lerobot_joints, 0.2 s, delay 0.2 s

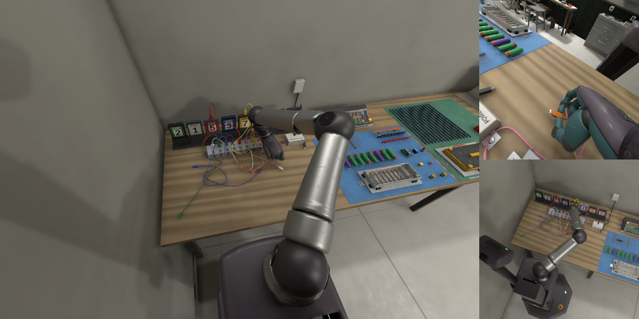R joints 33 72 52 72 -67 95 -162, 555 -153 34, 18 -26 -95, -96 -25 -12, 1, tips 17 35 105, 19 57 107, 7 45 61, -10 44 55, -22 43 50. Torso joints 681. Base. Camera 17 138 760, 60 -12 -79, -19 -98 0
{"j1.pos": 33.5, "j2.pos": 72.3, "j3.pos": 52.0, "j4.pos": 71.8, "j5.pos": -66.6, "j6.pos": 95.4, "j7.pos": -162.1, "grip.pos": 1, "thumb_x.pos": 17.5, "thumb_y.pos": 35.1, "thumb_z.pos": 105.3, "index_x.pos": 19.3, "index_y.pos": 57.1, "index_z.pos": 107.4, "middle_x.pos": 6.7, "middle_y.pos": 45.4, "middle_z.pos": 61.5, "ring_x.pos": -10.0, "ring_y.pos": 43.5, "ring_z.pos": 54.8, "little_x.pos": -22.2, "little_y.pos": 42.7, "little_z.pos": 49.6, "t1.pos": 681.3, "forward.pos": 0.0, "left.pos": 0.0, "turn_left.pos": 0.0}

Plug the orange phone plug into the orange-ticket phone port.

{"j1.pos": 43.2, "j2.pos": 68.5, "j3.pos": 60.4, "j4.pos": 75.3, "j5.pos": -58.3, "j6.pos": 89.6, "j7.pos": -154.5, "grip.pos": 0, "thumb_x.pos": 17.7, "thumb_y.pos": 41.5, "thumb_z.pos": 101.9, "index_x.pos": 20.6, "index_y.pos": 48.8, "index_z.pos": 102.2, "middle_x.pos": 6.7, "middle_y.pos": 45.4, "middle_z.pos": 62.4, "ring_x.pos": -10.2, "ring_y.pos": 43.7, "ring_z.pos": 55.4, "little_x.pos": -22.2, "little_y.pos": 41.6, "little_z.pos": 50.8, "t1.pos": 681.4, "forward.pos": 0.0, "left.pos": 0.0, "turn_left.pos": 0.0}
